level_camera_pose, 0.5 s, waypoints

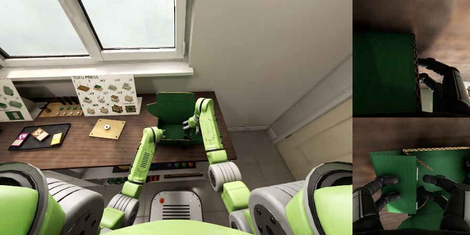R 101 696 398, -14 99 3, -99 -15 3, 44, tips 18 -31 127, 18 29 130, -18 30 130, -18 -30 127. L -131 752 407, -4 86 50, -100 -3 -2, 9, tips 19 11 127, 18 -14 127, -18 -15 128, -18 6 132. Base. Head 0 54. Camera 767, 0 81 59, 100 0 0
R525674349486599503401485503044t500500500i500500500m500500500r500500500 L467688352496586550400497498009t500500500i500500500m500500500r500500500 B500500500 E500500

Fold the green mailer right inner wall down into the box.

R523681349493600501400493503043t500502506i500501500r500500507 L468689352496587550400497499006i500502498m500504498r500487491 B500501501
